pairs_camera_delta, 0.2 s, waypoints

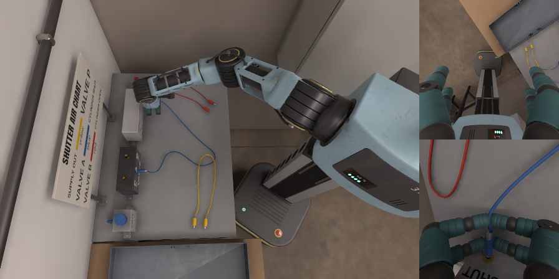R -228 -159 1073, -5 1 100, 4 100 -1, 0, tips 19 -5 107, 19 7 106, -19 11 106, -19 -12 106. L 218 296 418, -6 36 93, -83 -54 15, 112, tips 19 66 131, 19 -66 131, -19 -66 131, -19 66 131. Base. Camera 1847, 6 -36 -93

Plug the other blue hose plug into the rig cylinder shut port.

R: position x=-2 y=+0 z=+0 rotation rx=+0.0 ry=-0.1 rz=+0.0 thumb thumb_x=+0 thumb_y=+12 thumb_z=-11 index index_x=+0 index_y=-19 index_z=-18 middle middle_x=+0 middle_y=-19 middle_z=-18 ring ring_x=+0 ring_y=+19 ring_z=-17 | L: position x=+0 y=+0 z=+0 | base forward=+0 left=+0 turn_left=+0.0
